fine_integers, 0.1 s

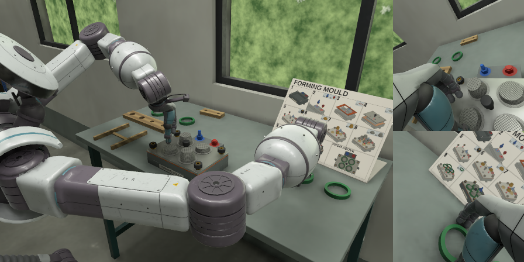R 901 -480 881, 1 0 -100, 94 34 1, 92, tips 21 2 154, 34 114 155, 9 114 155. L 595 -93 998, 0 0 -100, -64 -77 0, 57, tips 22 -19 153, 34 -96 155, 9 -96 154. Base. Camera 37 -964 1511, 56 70 -44, 78 -63 -3
90069,-48001,88143,17970,25716,65,9228,2115,156,15357,3374,11409,15465,929,11440,15499,59464,-9282,99756,29506,-10700,-44,5668,2155,-1928,15312,3364,-9626,15458,901,-9646,15444,0,0,0

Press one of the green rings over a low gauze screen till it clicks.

90055,-48006,88140,17972,25718,63,9178,2122,166,15359,3374,11318,15464,929,11457,15501,59485,-9268,99830,29516,-10703,-56,5622,2154,-1987,15315,3353,-9655,15460,895,-9625,15437,0,3,4
